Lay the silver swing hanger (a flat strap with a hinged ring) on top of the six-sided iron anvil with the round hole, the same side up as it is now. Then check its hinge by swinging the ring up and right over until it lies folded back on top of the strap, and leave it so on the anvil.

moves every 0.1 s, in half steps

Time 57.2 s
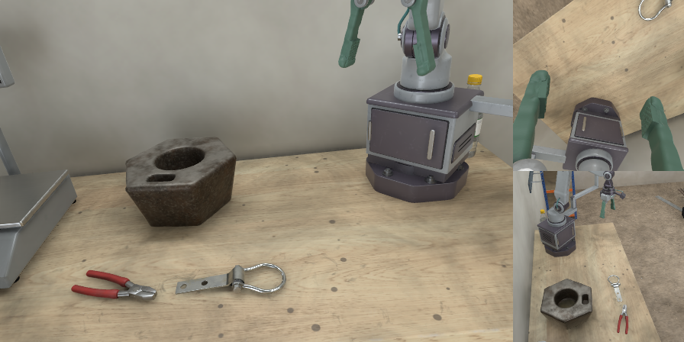C528 R542535382500600499429501570100

hold
R494506499500502500500
R484518500500506500500
R468536501500512500500
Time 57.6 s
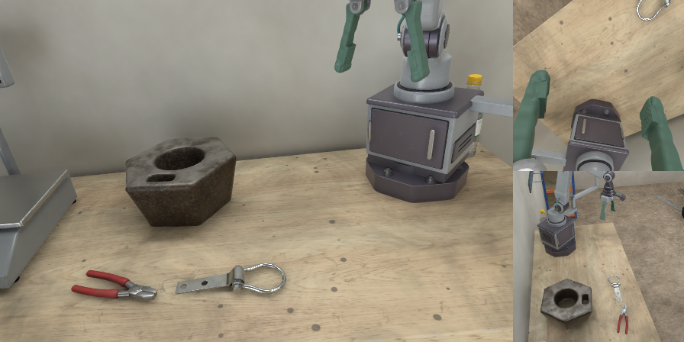C528 R539537382500600499431501572100

R451554499500518500500
R439566497500522500500
R435572498500524500500
R433574498500526502500
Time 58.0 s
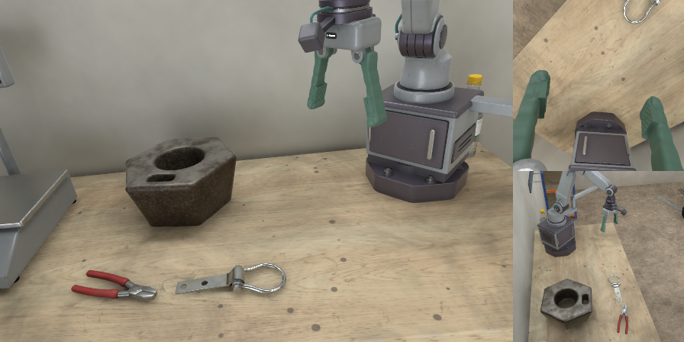C528 R526552382501600500444501583100

R433574498500526502500
R433572498500524500500
R433572498500524500500
R431572498500526502500
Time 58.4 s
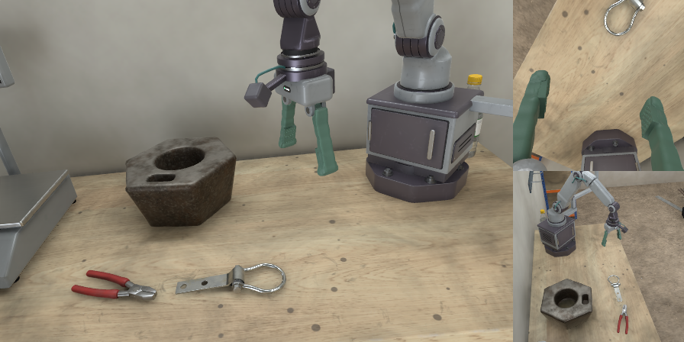C528 R511568381501600500461500592100

R433572498500526502500
R433574498500524502500
R433574498500524502500
R435572498498522502500
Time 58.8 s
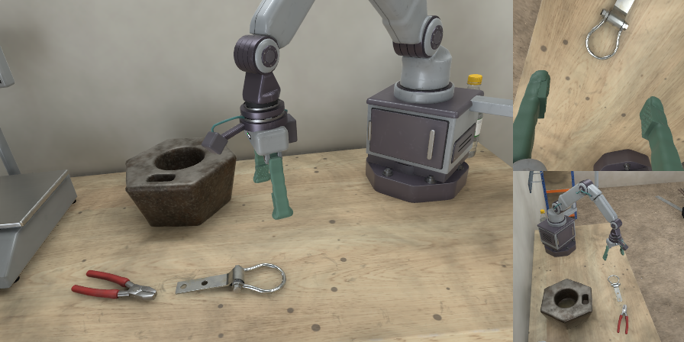C528 R497583381500600500478500598100

R437570497498520502500
R439568497500520502500
R439568497500518500500
R443566498500514500500
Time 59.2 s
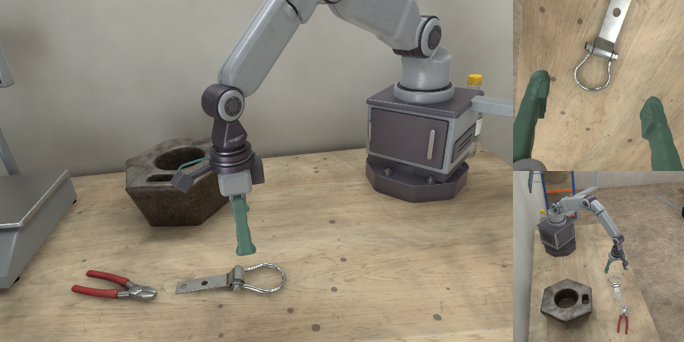C528 R484598380501600500492500600100

R447562498500512502500
R457550498500508502500
R471534498498504502500
R484518498
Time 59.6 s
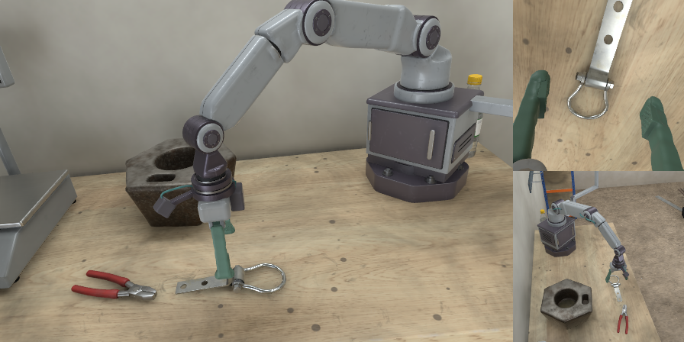C528 R476607380500600500497500600100

R494506499500502500500
hold
hold
R500502500500500502494
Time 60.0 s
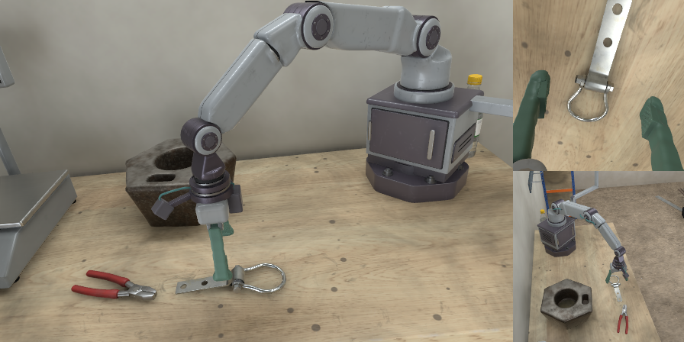C528 R475608380500600500498500600100

R496512499
R490526500500500500487
R488540502500502500500
R490548501498502500491
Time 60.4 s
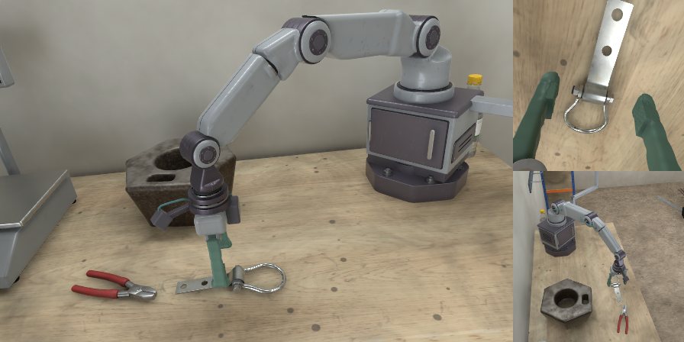C528 R473615380500600500499500600080

R494548499
R496540499500500500496
R500530500
R500522500
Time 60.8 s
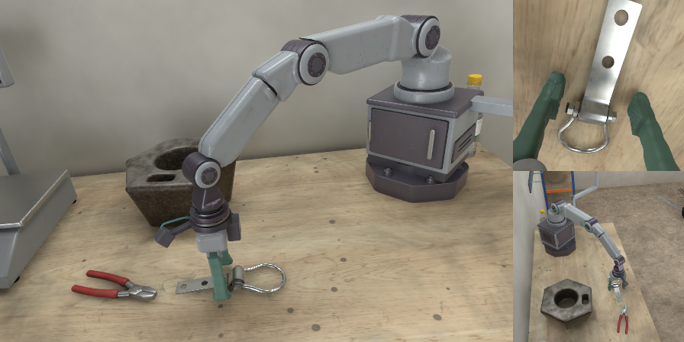C528 R473623380500600500499500600072

R500512500
hold
hold
R500500500500500500460
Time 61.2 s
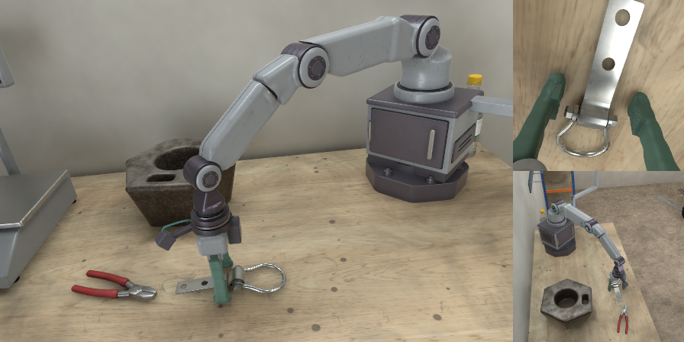C528 R473624380500600500499500600072

R500500500500500500460
R500500500500500500460
R500500500500500500460
R500500500500500500461
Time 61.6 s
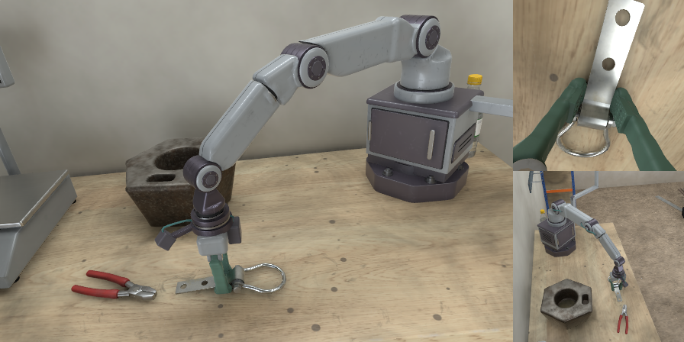C528 R473624380500600500499500600028

hold
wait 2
R496486501
R492468503
R487440508500502500500
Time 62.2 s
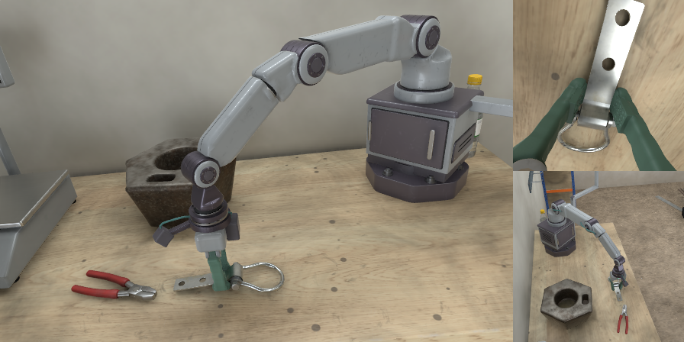C528 R472621380500600500499500600028

R484418515498508500500
R475406520496520501500
R467410525494534501500
R464424528492548501500
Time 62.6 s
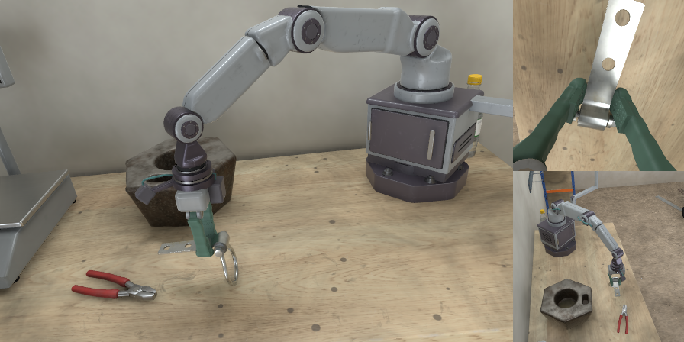C528 R467603384499600497513503599028

R462442530492556501500
R464458528492558503500
R465468525493560505500
R465476525493560505500
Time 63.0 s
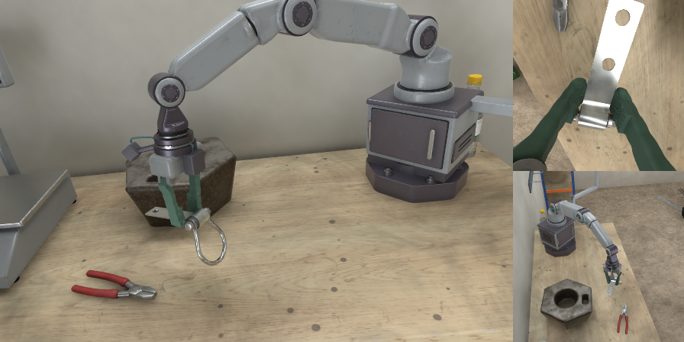C528 R459593390495600492553509584028

R465480523493558507500
R467482525493558509500
R469484525493560509500
R467484525495560509500
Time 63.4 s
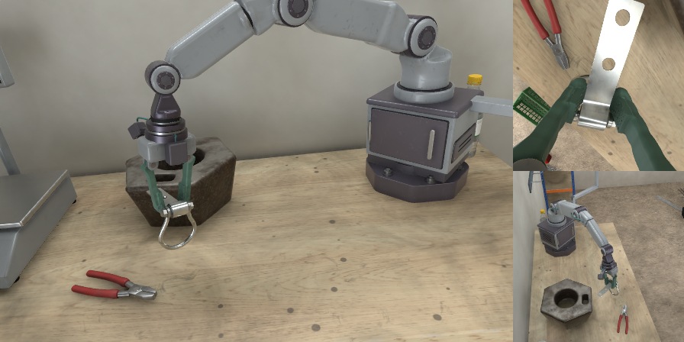C528 R452589396486599491583517553028

R465484525496560511500
R467484525498558510500
R470484527499558508500
R474486530499560506500
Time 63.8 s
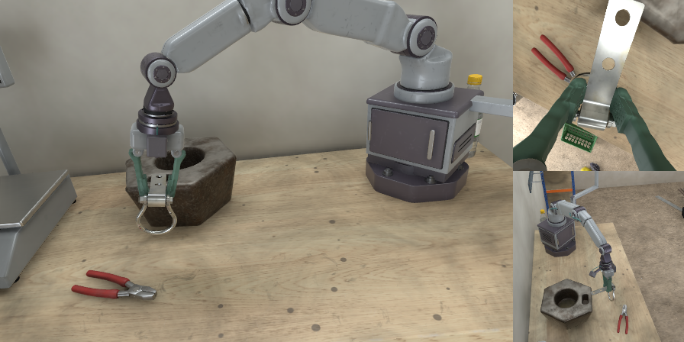C528 R445586401477597498596524512028

R483490537500560502500
R497494547499558492500
R513502557495556482500
R530508564490550473500
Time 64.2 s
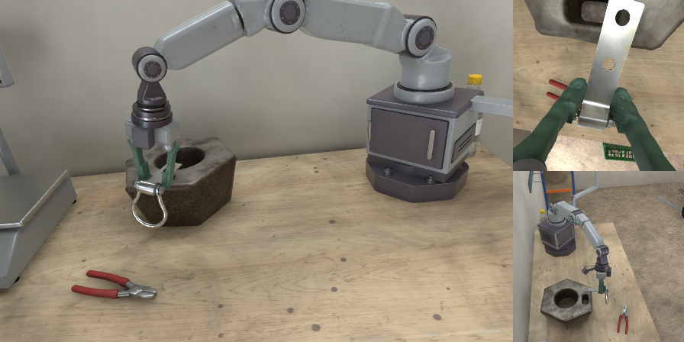C528 R444585411483598505594518470028

R542510566487540470500
R542510564491526477500
R537508561494514489500
R535508555
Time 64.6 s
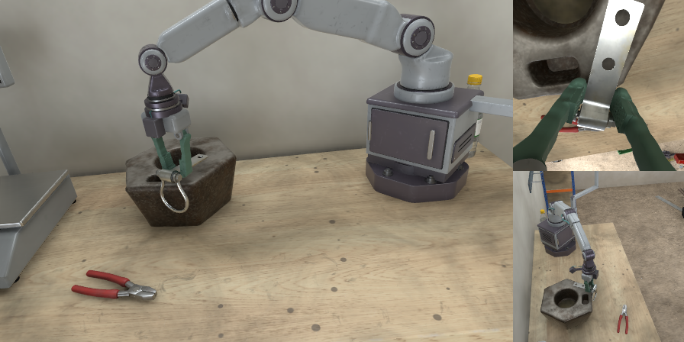C528 R453588425499600500586501450028

R532506550
R522504537
R514502524
R508500511
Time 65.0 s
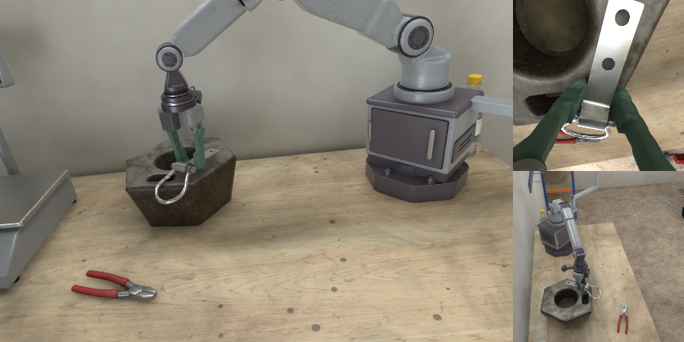C528 R458589433499600500586500449028

hold
R500500500
hold
hold
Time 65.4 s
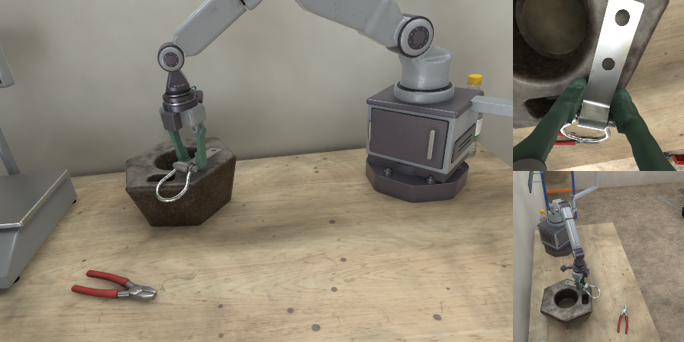C528 R458589434500600500586500449028

hold
R505506505
R508512511
R506512511
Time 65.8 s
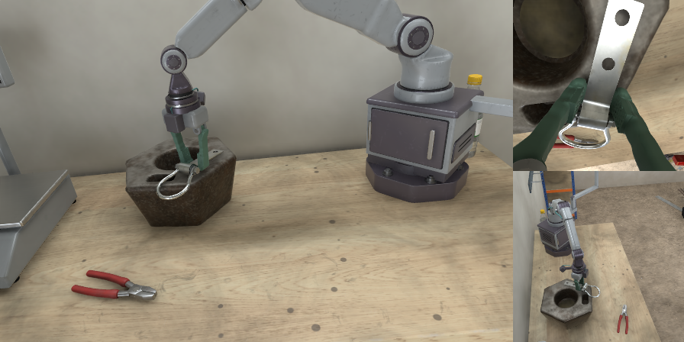C528 R459591435500600500586500450028

R503510506
R502508502
hold
hold
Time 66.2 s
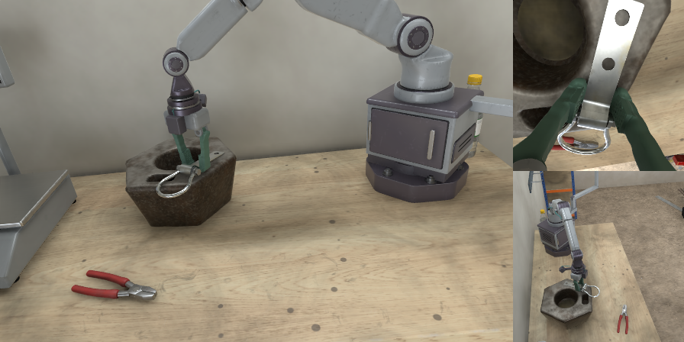C528 R459592435499600500586500449028

R500502500502500498517
hold
R500502500500500500500
hold
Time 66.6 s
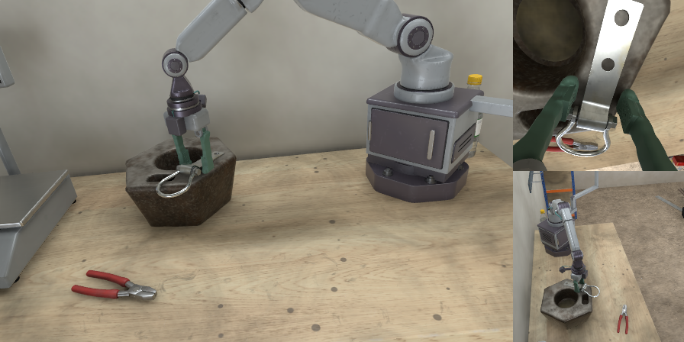C528 R459592436500600500586500449045

R500496500
R500474502
R500454500500496500500
R495446491500478500497
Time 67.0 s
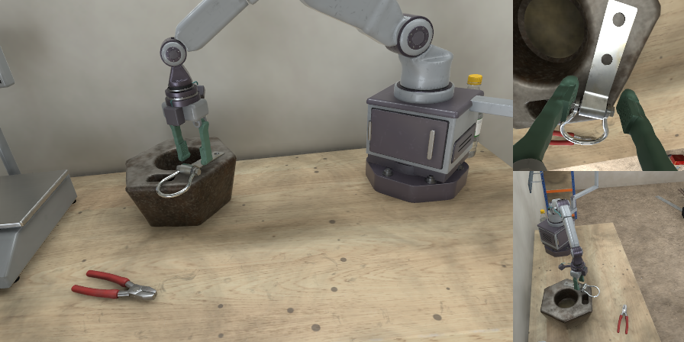C528 R459586435500600500588500452045

R489454479502458500494
R483474470502440502500
R478496463505426503496
R478506459505422503500
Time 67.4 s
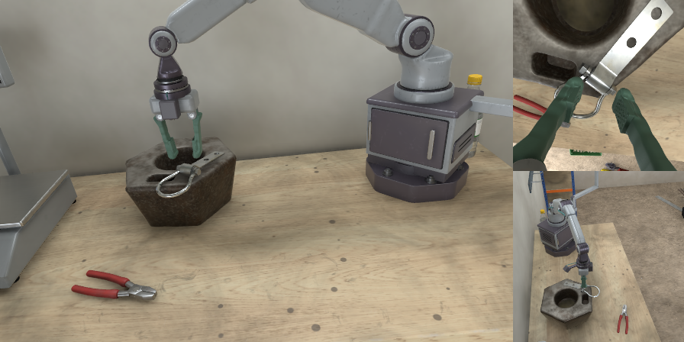C528 R455581429498600502600502497035

R478510459503422504497
R478512459503422506500
R478512459501422506496
R478510459501422506500
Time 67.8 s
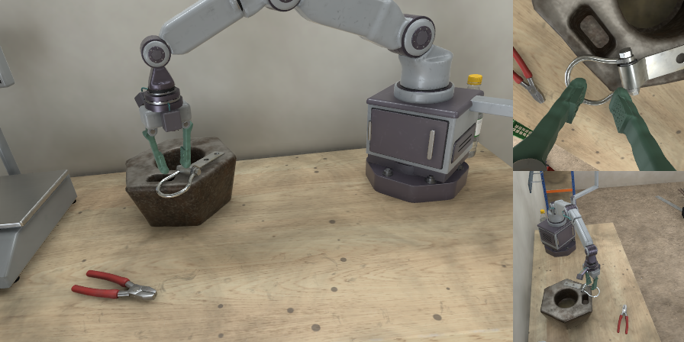C528 R451584420493600501585505552028

R478510459499424506500
R480510463499430506500
R483508470499442504500
R491504481498466502500
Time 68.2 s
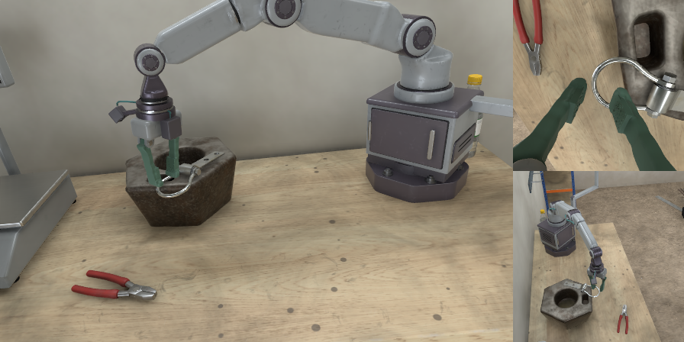C528 R447585412490599497552508585028

R497502492498488502497
R500500498500500502497
R500500500
R500500500500500500500
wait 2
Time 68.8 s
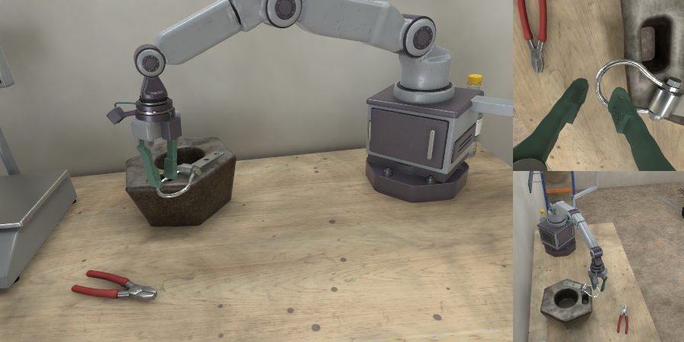C528 R447585412489599497550509586025

R498518500
R494536501
R494548499
R494550499500500500497
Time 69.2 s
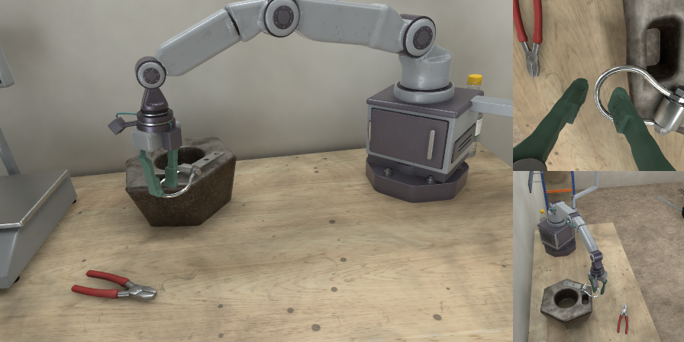C528 R446592412489599497550509586025

R496546499500500500497
R496534499
R496518499
hold
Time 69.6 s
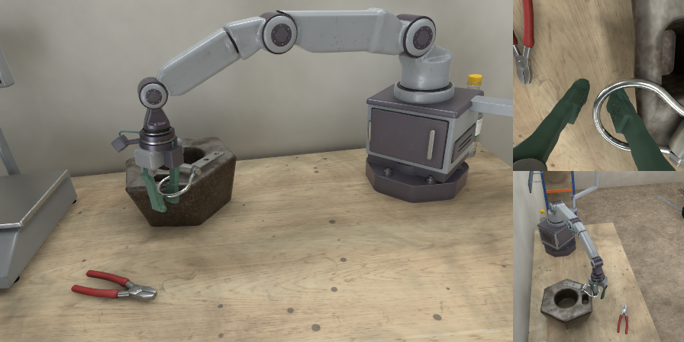C528 R445599412489599497550508586022

R500500500
R500500500500500500486
hold
hold
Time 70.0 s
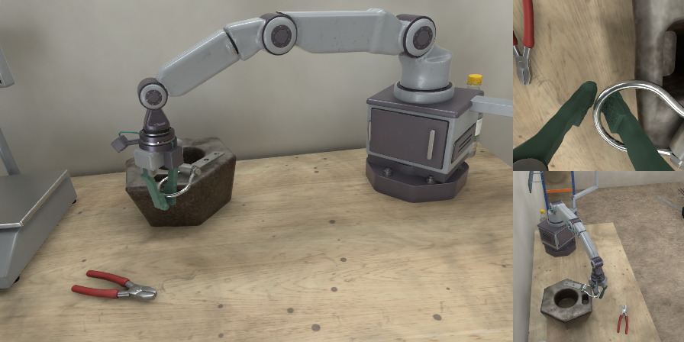C528 R445599412489599497550509586006

hold
R500498500
R500488500
R500476498
R500464498
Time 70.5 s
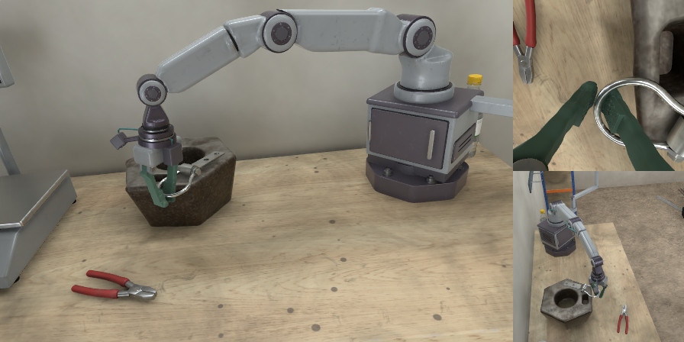C528 R445597412489599497550509586006

R502454500
R505448505
R508446513
R511448521500500498500
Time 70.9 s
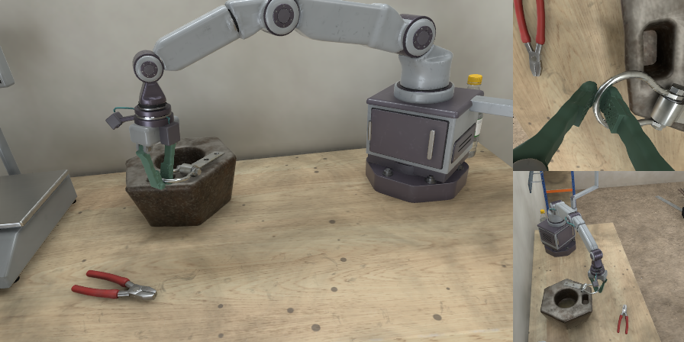C528 R446586413489599497550509586007

R514450528
R519454536501500496500
R524460541
R527468545501500496500
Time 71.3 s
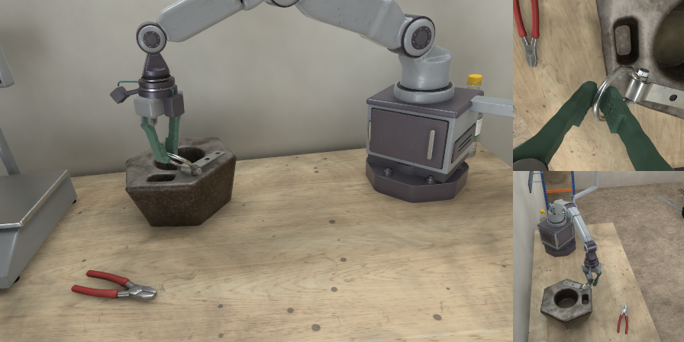C528 R450576420491600497550507586006

R529476548501500494500
R532486552503500493500
R532496554503500493500
R530506552
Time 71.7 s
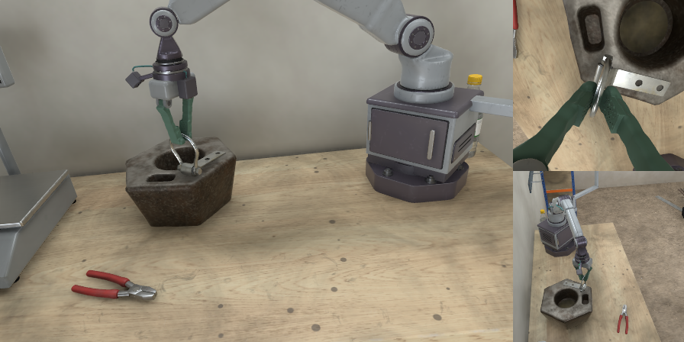C528 R456573431495600498550504586006

R530516550501500496500
R529526548501500494500
R527532545
R522536537501500496500
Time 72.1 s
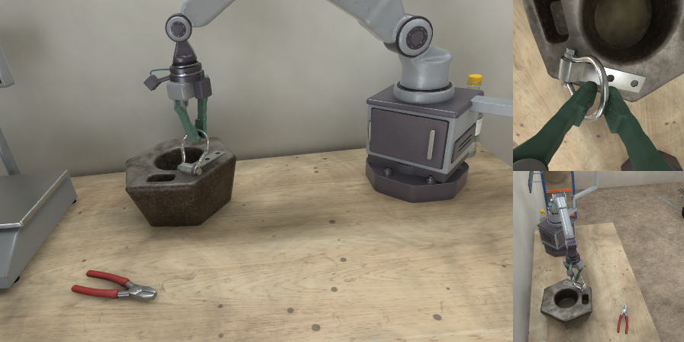C528 R463578441498600499551502586006

R519538530
R513538522502500498500
R511534517
R505528509
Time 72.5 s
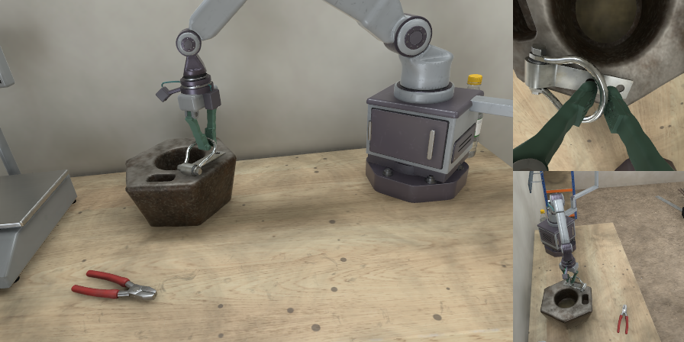C528 R466586447499600500551501586006

R503522506
R503516504
R502510502
hold
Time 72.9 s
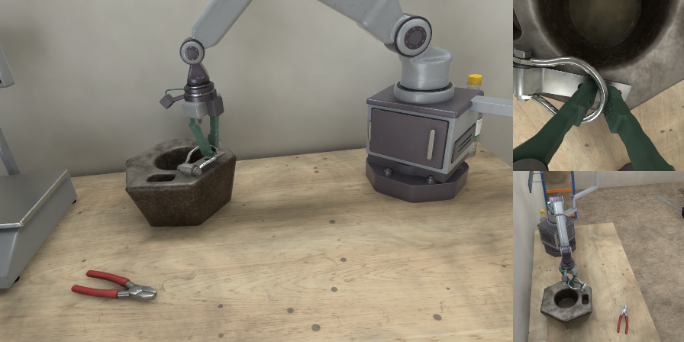C528 R466590447500600500551501586007

hold
hold
R500500500500500500516
hold
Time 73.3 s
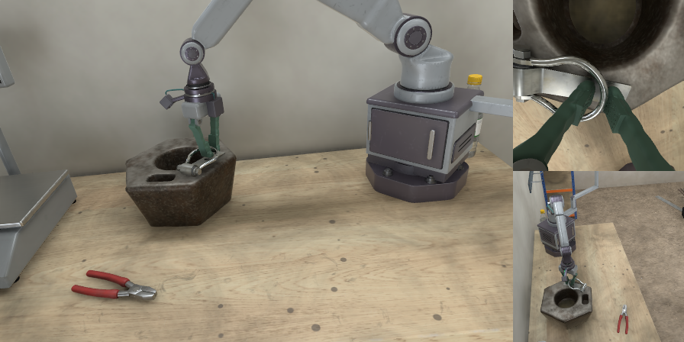C528 R466590447500600500551501586018

hold
hold
R500490500
R500472500
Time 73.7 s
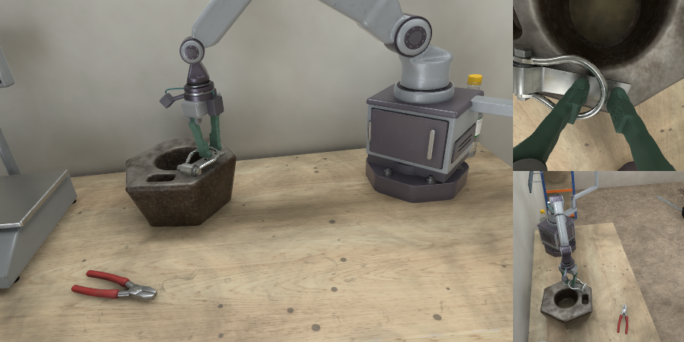C528 R466589447500600500551500586023

R500450498500500500511
R503430495
R515416492502500498540
R530412483502500498540
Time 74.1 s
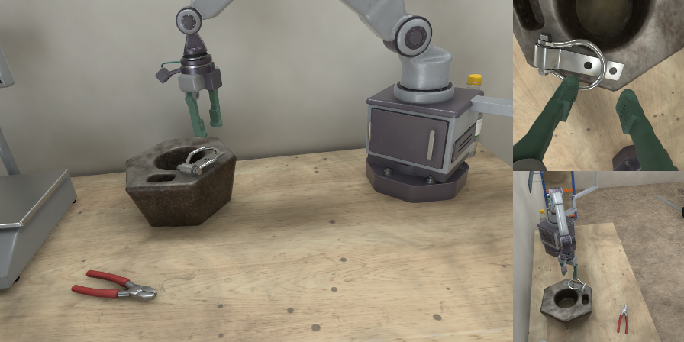C528 R468573446500600500551500586053

R536422481500500500540
R532438483500500500537
R521460489
hold
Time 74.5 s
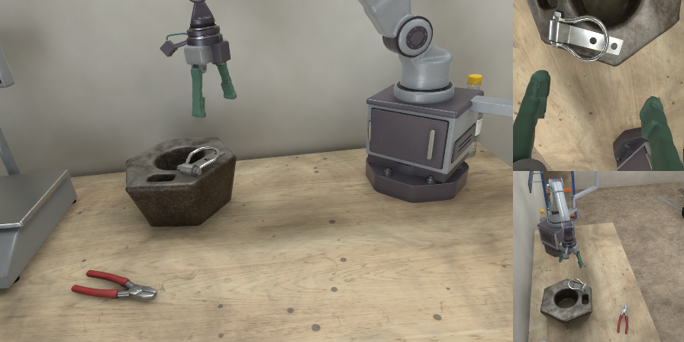C528 R474561443500600500551500586100

R502498500
hold
hold
hold
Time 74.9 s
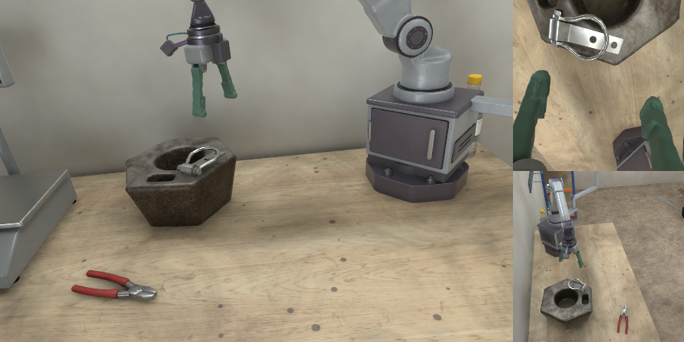C528 R474561443500600500551500586100

hold
hold
hold
hold
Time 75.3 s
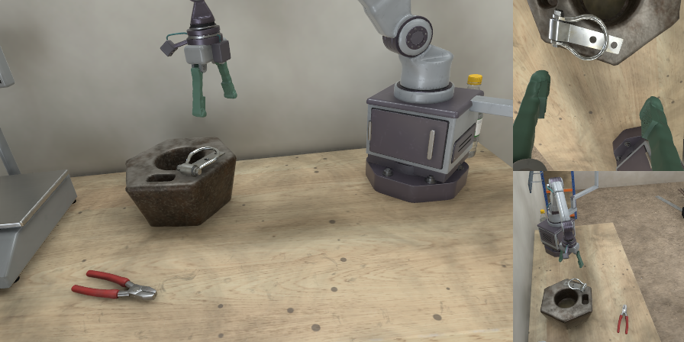C528 R474561443500600500551500586100

done
